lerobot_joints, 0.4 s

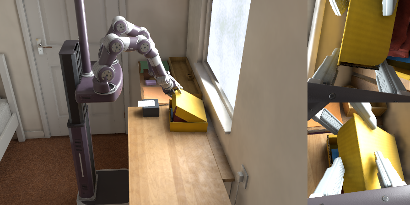R joints -21 24 63 70 129 24 -17, 494 53 172, 43 51 -75, 89 -8 46, 56. L joints 10 32 74 64 131 54 -65, 521 130 141, 71 -49 -50, -56 3 -83, 62. Torso joints 877. Base. Camera 223 -1779 1209, 6 86 -51, 100 -7 0
{"right_j1.pos": -20.8, "right_j2.pos": 24.1, "right_j3.pos": 63.4, "right_j4.pos": 70.2, "right_j5.pos": 129.1, "right_j6.pos": 24.3, "right_j7.pos": -17.3, "right_grip.pos": 59, "left_j1.pos": 9.6, "left_j2.pos": 32.5, "left_j3.pos": 73.9, "left_j4.pos": 64.3, "left_j5.pos": 131.4, "left_j6.pos": 53.7, "left_j7.pos": -65.0, "left_grip.pos": 66, "t1.pos": 876.6, "forward.pos": 0.0, "left.pos": 0.0, "turn_left.pos": 0.0}

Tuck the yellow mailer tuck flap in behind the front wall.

{"right_j1.pos": -20.5, "right_j2.pos": 25.6, "right_j3.pos": 62.0, "right_j4.pos": 70.1, "right_j5.pos": 127.4, "right_j6.pos": 24.2, "right_j7.pos": -15.7, "right_grip.pos": 59, "left_j1.pos": 9.7, "left_j2.pos": 32.2, "left_j3.pos": 74.1, "left_j4.pos": 64.7, "left_j5.pos": 131.2, "left_j6.pos": 53.8, "left_j7.pos": -65.0, "left_grip.pos": 62, "t1.pos": 876.6, "forward.pos": 0.0, "left.pos": 0.0, "turn_left.pos": 0.0}
